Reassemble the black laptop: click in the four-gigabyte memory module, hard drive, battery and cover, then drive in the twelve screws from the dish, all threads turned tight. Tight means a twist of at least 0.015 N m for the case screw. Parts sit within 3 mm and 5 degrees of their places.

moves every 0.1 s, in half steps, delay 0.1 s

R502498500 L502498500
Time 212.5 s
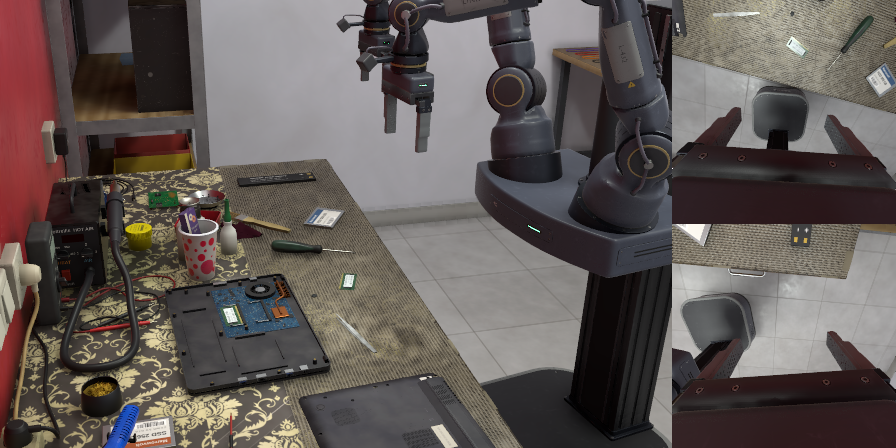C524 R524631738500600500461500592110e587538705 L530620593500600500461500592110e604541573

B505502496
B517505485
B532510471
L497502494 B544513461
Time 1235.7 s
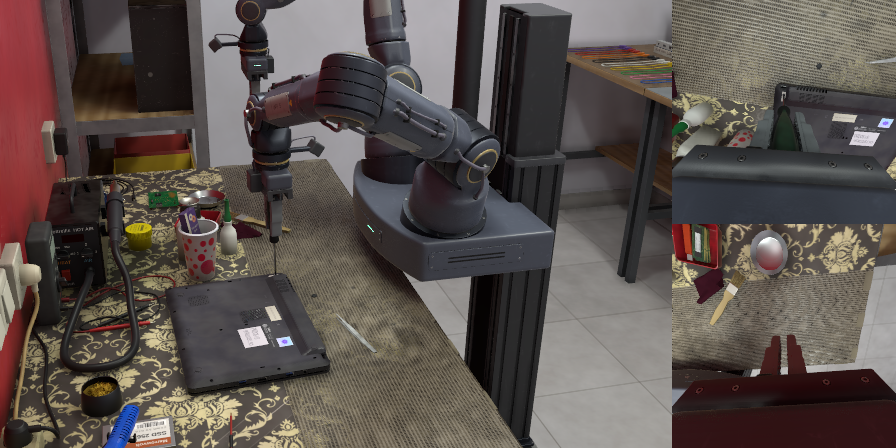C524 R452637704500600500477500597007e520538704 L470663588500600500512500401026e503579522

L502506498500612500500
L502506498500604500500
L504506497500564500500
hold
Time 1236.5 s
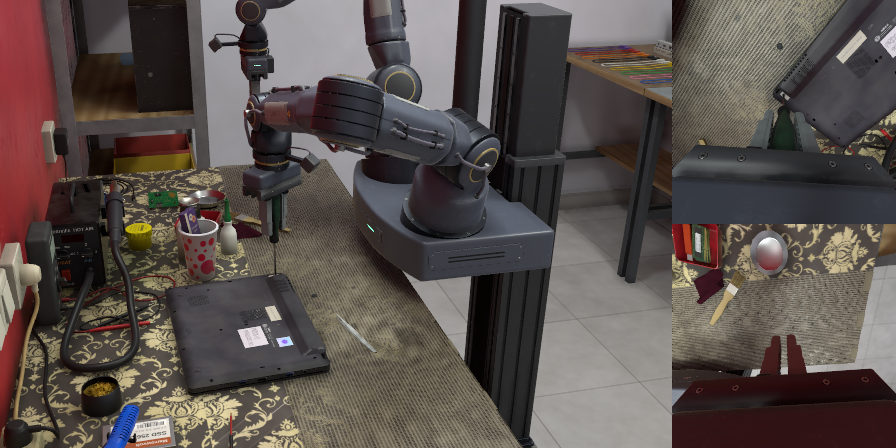C524 R452636704500600500477500597007e520538704 L470663589500600501437500423026e502584520

L500494500498494500500e498504498
L500492500498456500500
L502494500500414500500
L502498498500396500500
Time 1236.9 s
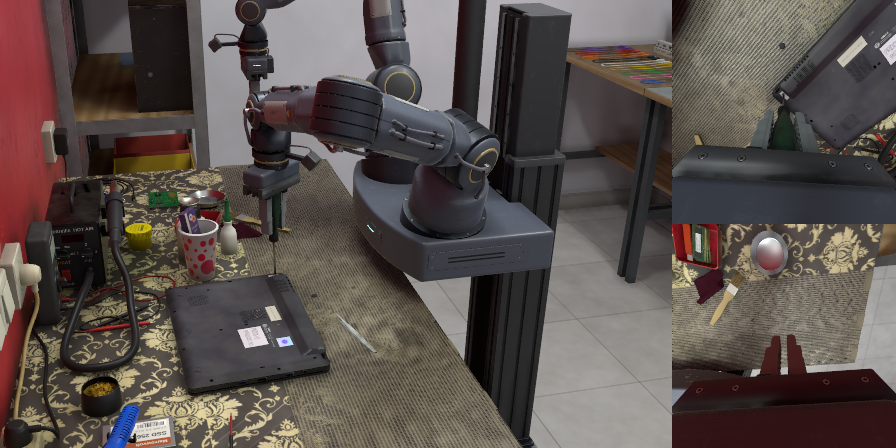C524 R452636704500600500477500597007e520538704 L470662589500600500455500410026e503582521

L502498498500390500500e508474509
L502498498500392500500
L504500499500392500500
L502498500500390500500e507470517
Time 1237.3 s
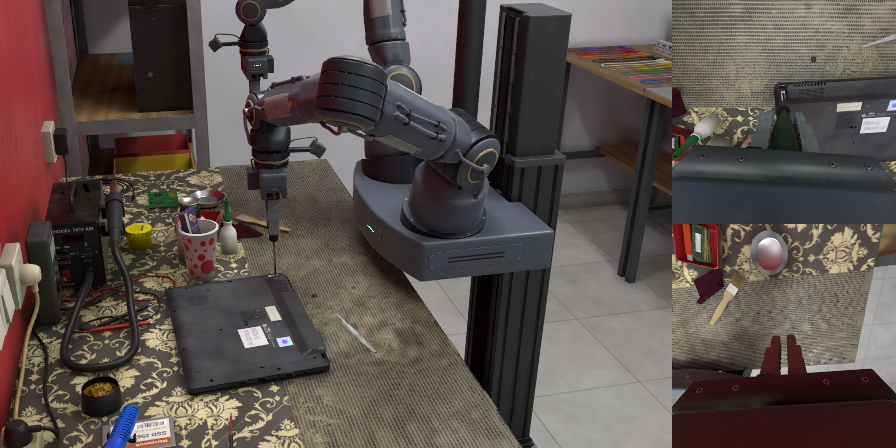C524 R452636704500600500477500597007e520538704 L470662588500600500534500406026e504575524

L504498499500390500500
L504498497500390500500
L504498499498392500500e505474519
L502498502498394500500
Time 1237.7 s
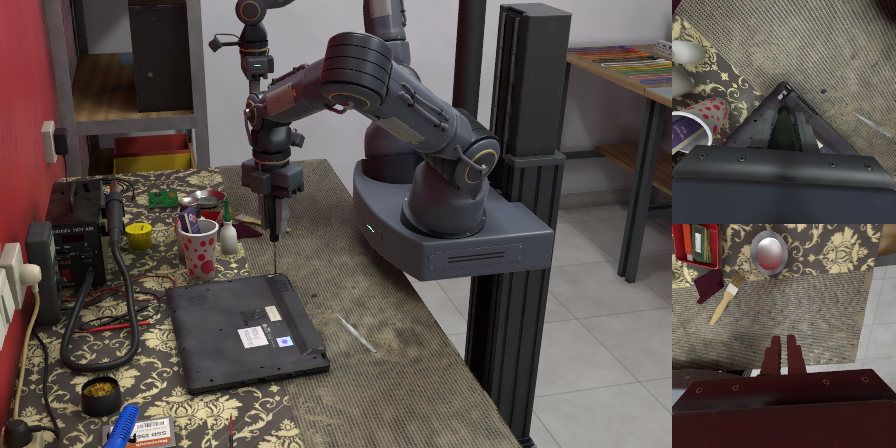C524 R452636704500600500477500597007e520538704 L470662588500600500588500452026e506570527

L502500502500392500500
L502498500500390502500e508474521
L504498499500392502500
L504498501500390500500
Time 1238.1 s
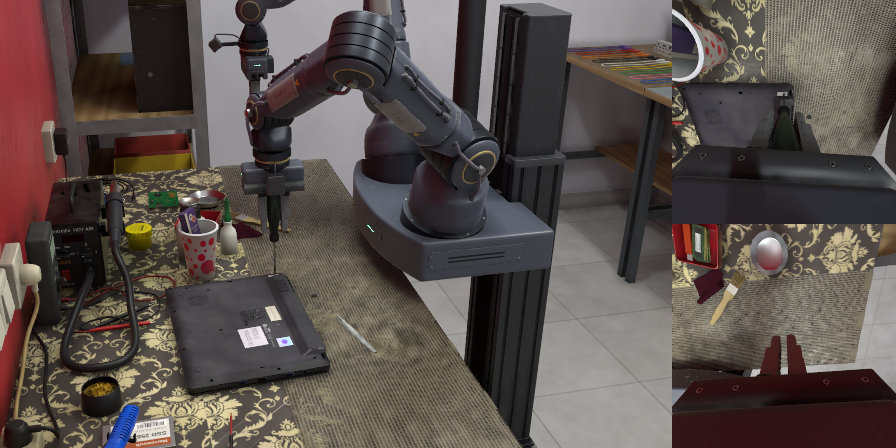C524 R452636704500600500477500597007e520538704 L470662588500600500592500540026e508563533

L502500502500390500500
L502498502500390500500e504478524
L502498502500390500500
L502498500500394500500
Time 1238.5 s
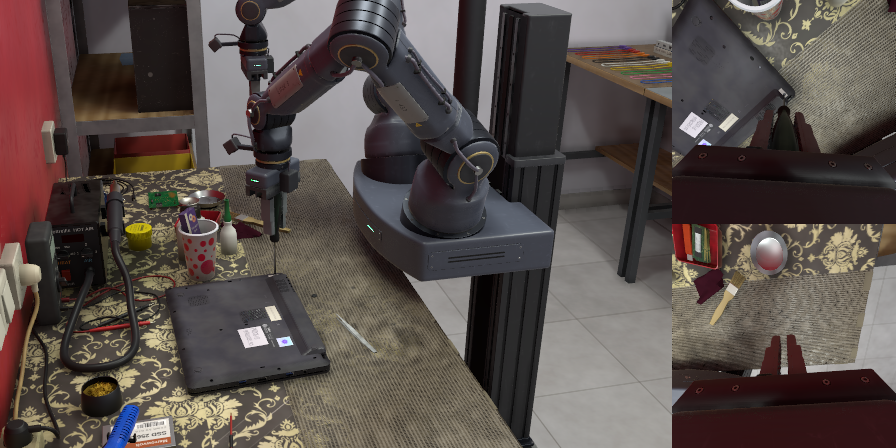C524 R452636704500600500477500597007e520538704 L470662588500600500533500594026e509557538

L500500502500394502500e506482523
L500498502500390502500
L502498500500390500500
L500498500500390500500
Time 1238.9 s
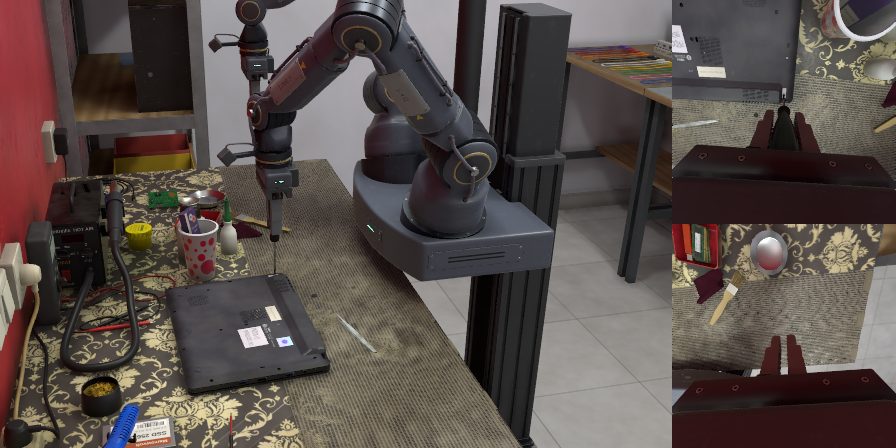C524 R452637704500600500477500597007e520538704 L470662589500600500455500589026e510553544

L500498500500390500500e504486524
L500498500500390502500
L502500500500392502500
L502498500500392500500
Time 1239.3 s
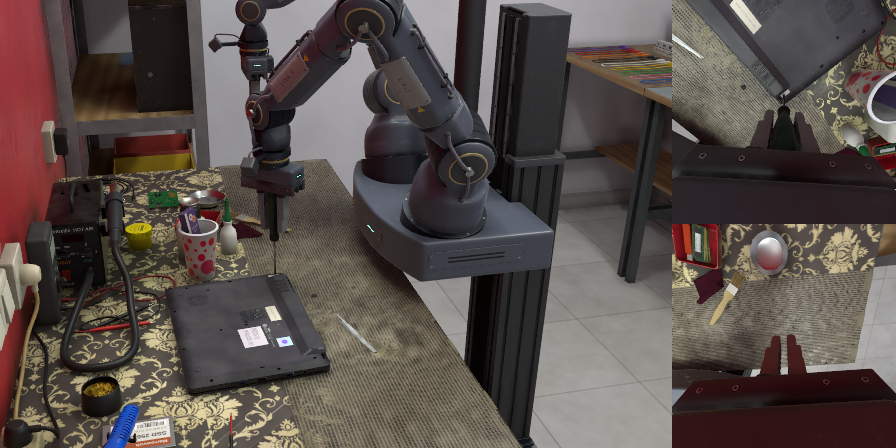C524 R452636704500600500477500597007e520538704 L470662589500600500404500528026e512549550

L500498498500398500500
L500502498500436500500
L502506500
L502508500
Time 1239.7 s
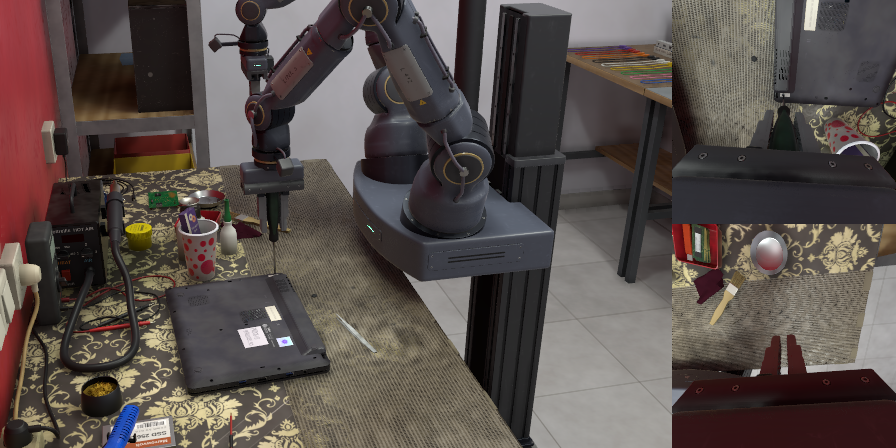C524 R452636704500600500477500597007e520538704 L470662589500600500405500470026e512548554

L502506500500508500500e493506493
L504506499500546500500e493512481
L504506499500586500500
L504506499500608500500
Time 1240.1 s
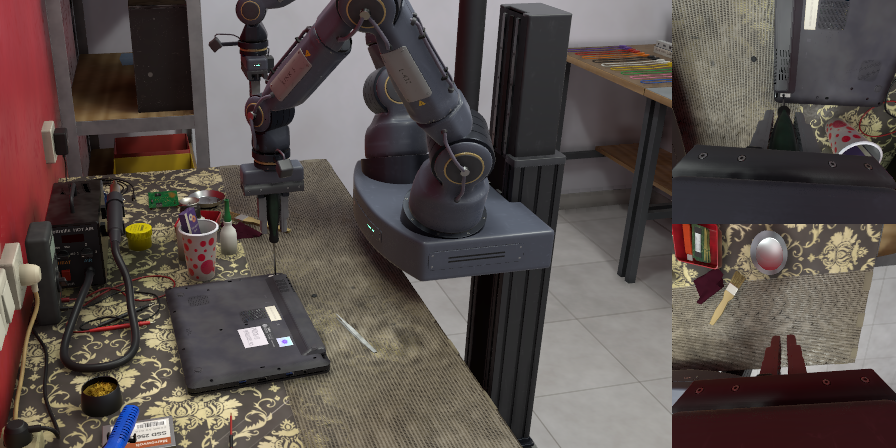C524 R452637704500600500477500597007e520538704 L470663589500600499400500491026e511549552

L504506497502612500500
L504506497502610500500e490522465
L504506497500612500500
L506506499500614500500
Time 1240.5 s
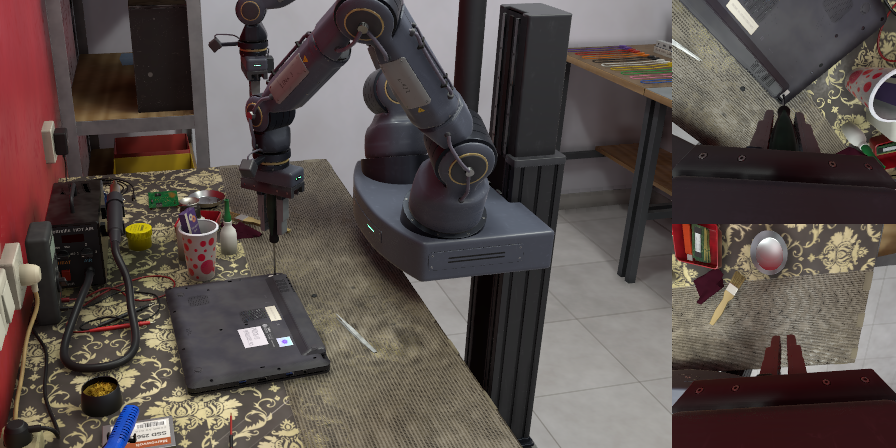C524 R452636704500600500477500597007e520538704 L470663589500600500425500566026e510553545

L506506497500612500500
L506506497500614500500e490526467
L504506497500612500500
L503506495500610498500
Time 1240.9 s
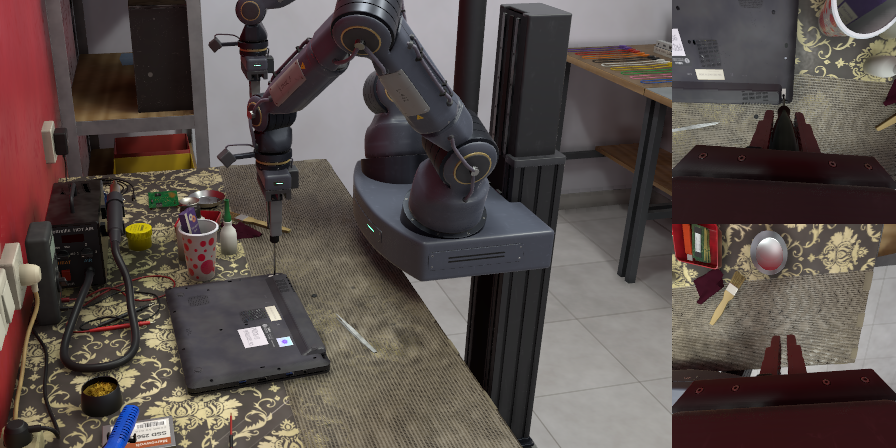C524 R452637704500600500477500597007e520538704 L470663589499600500497500600026e509557539

L503506495500612498500
L503506495498610500500e489530471
L503506495498612500500
L501506496500610500500
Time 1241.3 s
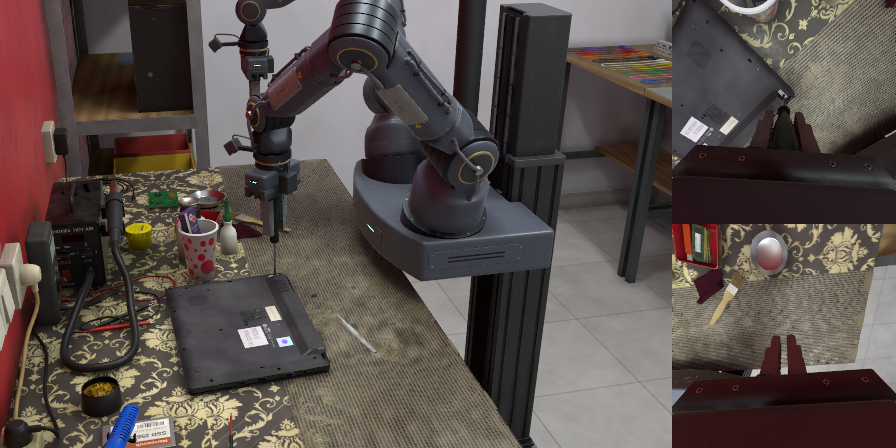C524 R452637704500600500477500597007e520538704 L470663588500600500571500571026e507562534

L501506496500610500500e490532475
L502506498498612500500
L502506498498610500500
L502506498500612500500e490536475
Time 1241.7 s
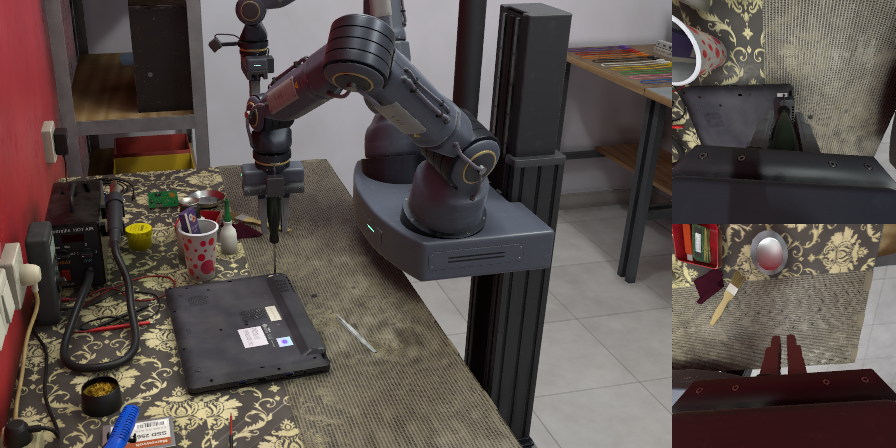C524 R452636704500600500477500597007e520538704 L470663588500600500600500497026e506568529

L502506498500610500500
L502506498500612500500
L502506498500610500500e490536479
L502506498500610500500
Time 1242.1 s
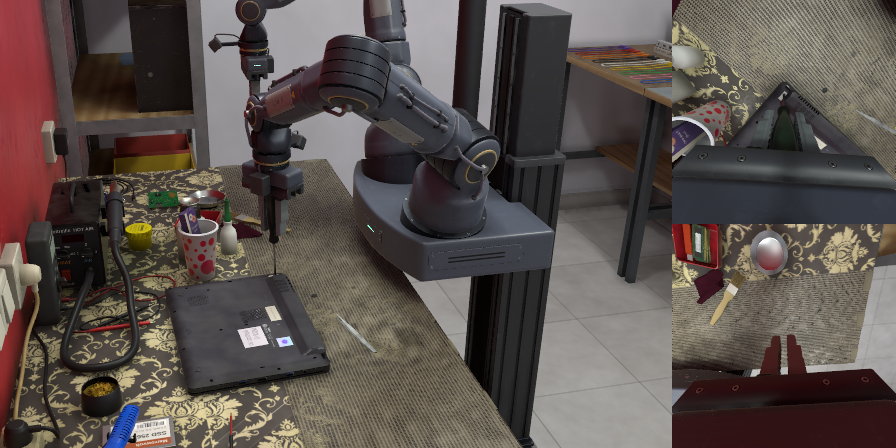C524 R452636704500600500477500597007e520538704 L470663588500600500566500425026e504574525

L502506498500612500500
L502506500500612500500e489536484
L502506500498610500500
L502506500500612500500e490536487
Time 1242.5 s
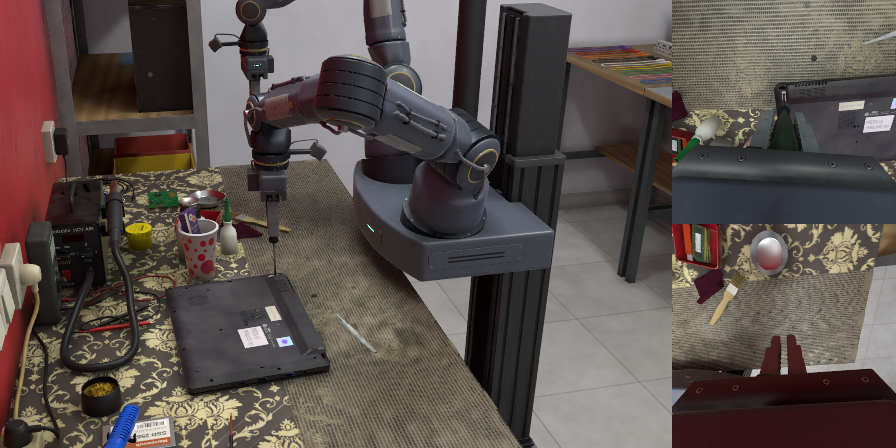C524 R452636704500600500477500597007e520538704 L469663589500600500492500400026e502581522

L502506498500604500500
L502506498500566500500
L502506498500526500500
hold
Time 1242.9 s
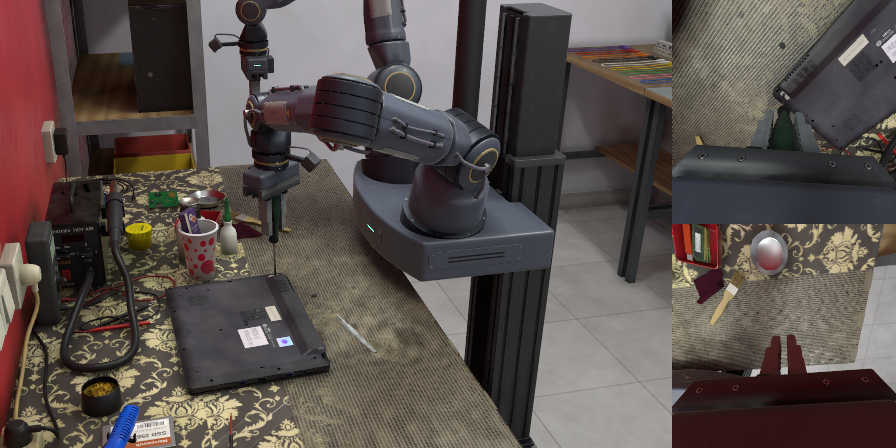C524 R452636704500600500477500597007e520538704 L469663589500600500437500422026e502584520

hold
L502500498
L504494497498492500500
L504492497498456500500e503490504
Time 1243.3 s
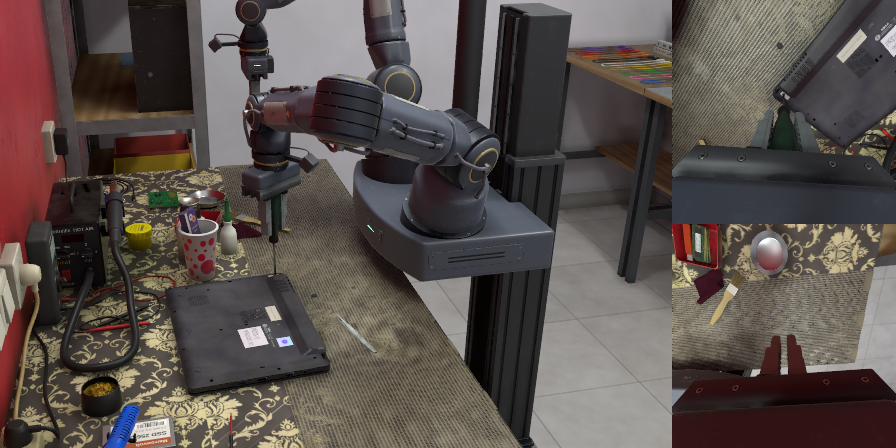C524 R452637704500600500477500597007e520538704 L470663588500600500439500421026e502584520

L502494500500416500500e505482505
L500498498500394500500
L502498498500390500500
L502498498500390502500e510470513
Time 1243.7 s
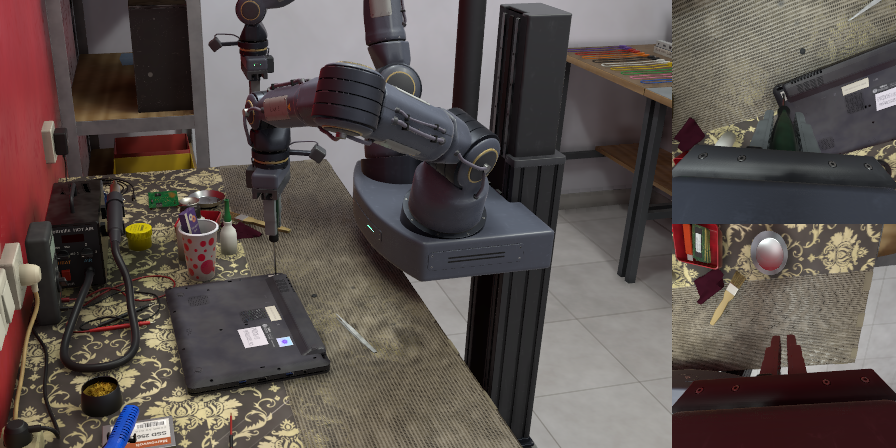C524 R452636704500600500477500597007e520538704 L469662588500600500505500400026e504578523

L504498499500392502500
L504500499500390500500
L504498499500392500500e505474517
L502498500500390500500
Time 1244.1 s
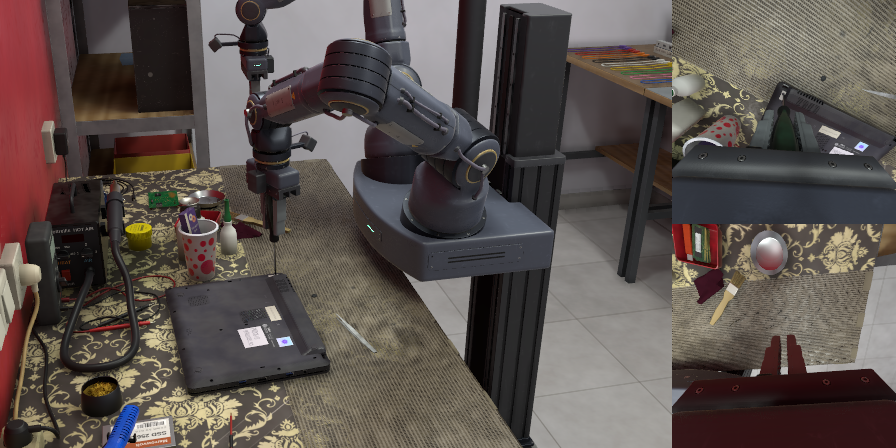C524 R452636704500600500477500597007e520538704 L470662588500600500576500435026e505572526

L504500499500390500500
L502498500500390500500e506474521
L504498501500394500500
L504498499500390500500
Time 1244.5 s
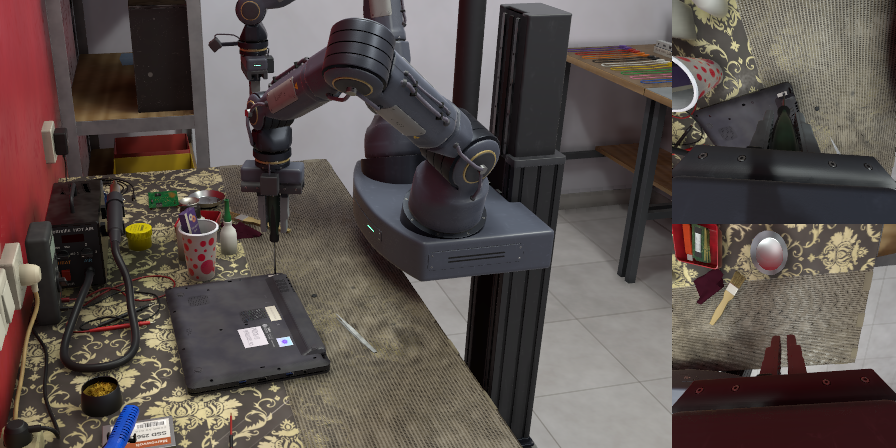C524 R452636704500600500477500597007e520538704 L470662588500600500599500511026e507565531

L502498502500392500500e506476521
L502498502500390500500
L502500500500392500500
L502498502500390500500
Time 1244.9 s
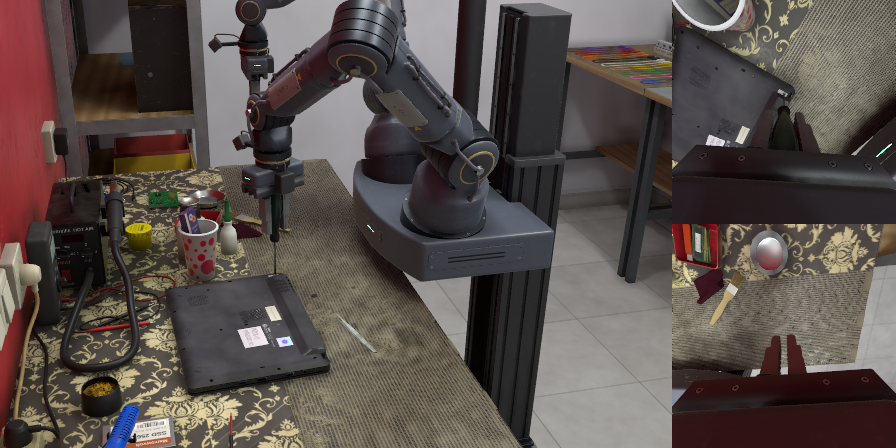C524 R452636704500600500477500597007e520538704 L470662588500600500561500579026e508560536

L502498502500390500500e506480523
L502498502500392500500
L502500502500390502500
L500498500500392502500
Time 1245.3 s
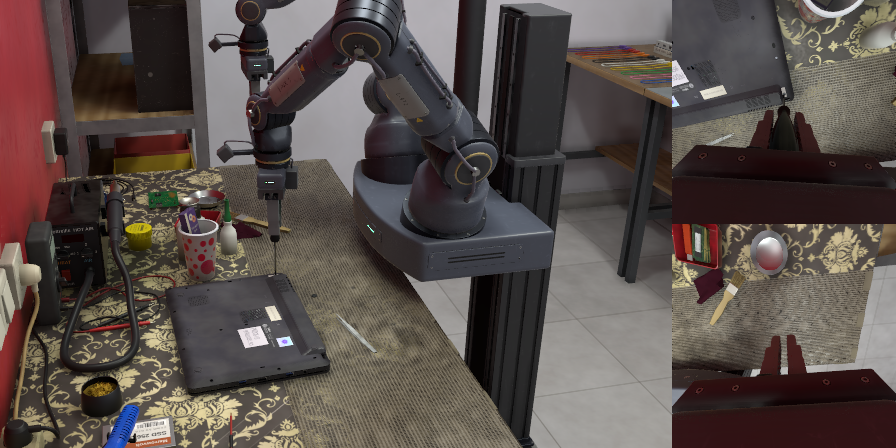C524 R452636704500600500477500597007e520538704 L470662589500600500483500599026e510555542

L500498500500392500500e504484522
L500498500500390500500
L502498500500392500500
L500498502500394500500
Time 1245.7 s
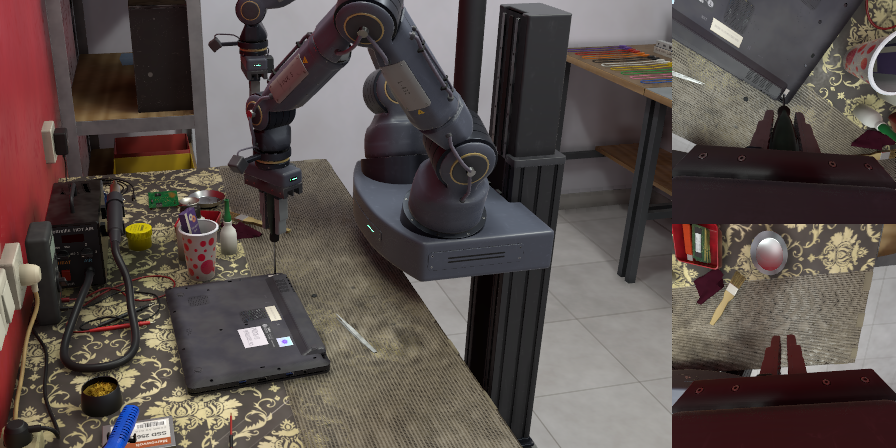C524 R452636704500600500477500597007e520538704 L470662589500600500417500556026e511551547

L500498500500390500500e502486526
L500498500500390502500
L502500498500398502500
L502504500500436500500
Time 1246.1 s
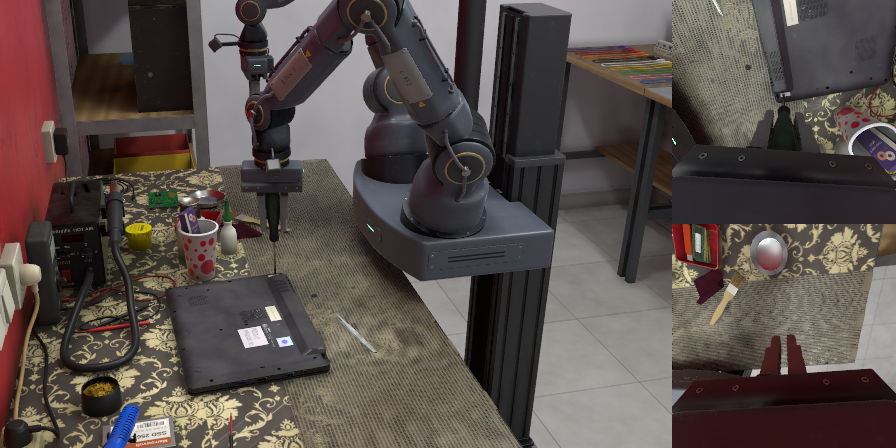C524 R452637704500600500477500597007e520538704 L470662589500600500402500479026e512548554

L502506500500478500500
L502508500
L502510498500508500500
L502512498500546500500e487516484
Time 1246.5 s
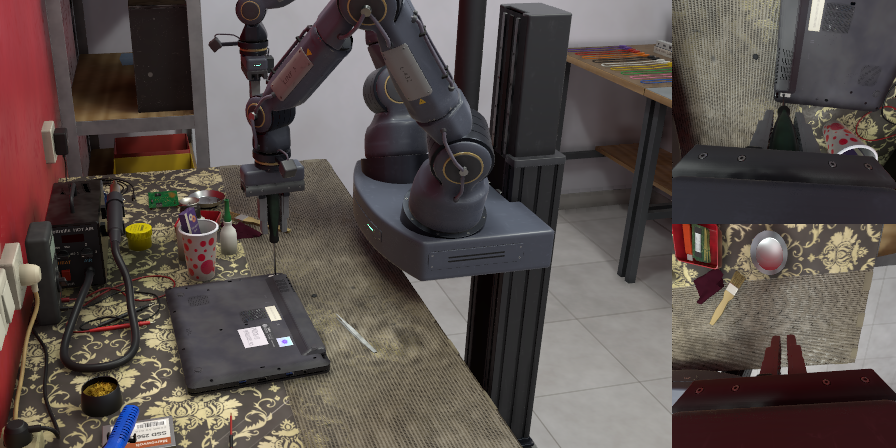C524 R452636704500600500477500597007e519538704 L470663589500600500404500471026e512548555

L504512497500588500500e487520472
L504512497500608500500e487522470
L504512497500610500500e487522472
L504512497500612500500e487522472
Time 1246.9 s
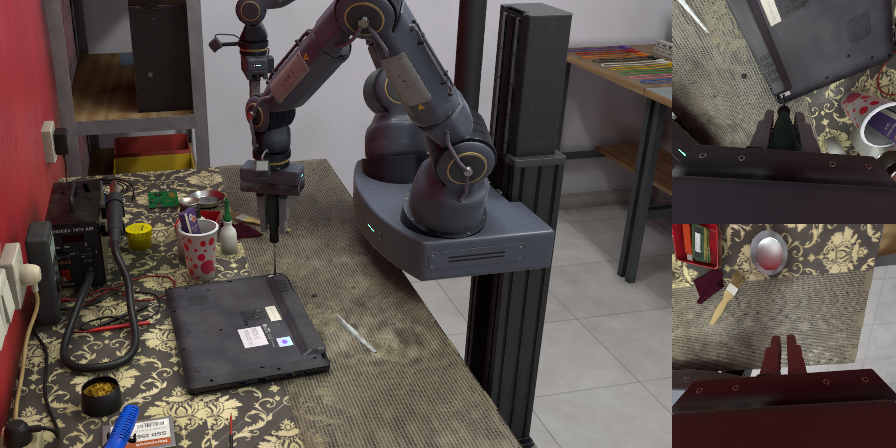C524 R452637704500600500477500597007e519538704 L470663589500600500405500531026e511550550

L504512497500612500500e489524469
L504512497500612500500e489524469
L504512497500612500500e489524471
L503512495500610500500e487524472
